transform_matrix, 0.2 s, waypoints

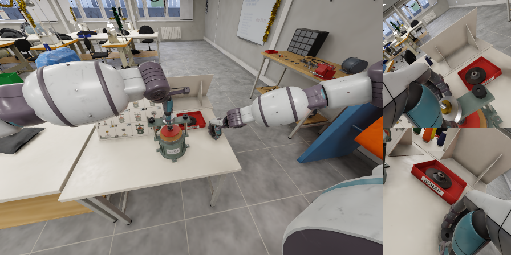R 656 -443 22, 1 1 -100, 99 -11 1, 25, tips 22 36 153, 33 81 154, 9 82 154. L 698 -173 248, 1 -1 -100, -95 31 -1, 50, tips 21 -21 153, 34 -92 154, 9 -93 154. Camera 211 -39 631, 65 -35 -68, -47 -88 0
right matrix: 0.108 0.994 0.008 0.656 0.994 -0.108 0.008 -0.443 0.009 0.007 -1.000 0.022; gripper: 0.025; thumb: 0.022 0.036 0.153; index: 0.033 0.081 0.154; middle: 0.009 0.082 0.154
left matrix: -0.314 -0.949 0.008 0.698 -0.949 0.314 -0.007 -0.173 0.004 -0.009 -1.000 0.248; gripper: 0.050; thumb: 0.021 -0.021 0.153; index: 0.034 -0.092 0.154; middle: 0.009 -0.093 0.154

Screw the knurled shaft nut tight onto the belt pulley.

right matrix: 0.108 0.994 0.007 0.656 0.994 -0.108 0.008 -0.443 0.009 0.006 -1.000 0.023; gripper: 0.010; thumb: 0.024 0.056 0.147; index: 0.032 0.072 0.152; middle: 0.009 0.071 0.150
left matrix: -0.315 -0.949 0.007 0.697 -0.949 0.315 -0.007 -0.172 0.004 -0.008 -1.000 0.247; gripper: 0.051; thumb: 0.022 -0.021 0.153
